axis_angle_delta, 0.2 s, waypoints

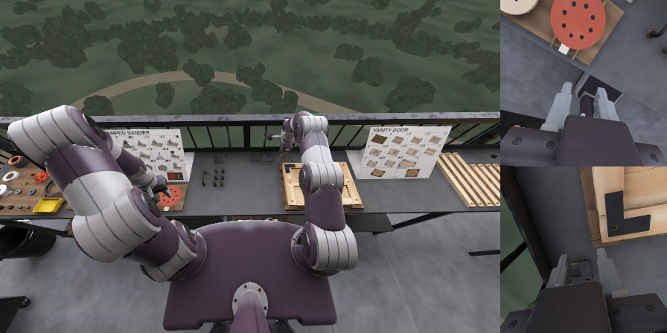R 585 -204 84, 1 0 -100, -100 1 -1, 38. L 299 367 190, 0 -1 -100, 34 -94 1, 34. Base. Camera 13 2 867, 53 -2 -85, -3 -100 0

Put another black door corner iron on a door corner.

right position: 0.0 0.0 0.0; rotation: 0.99 -0.09 0.04 0.2
left position: 0.0 0.0 0.0
base: 0.4 3.8 -0.1
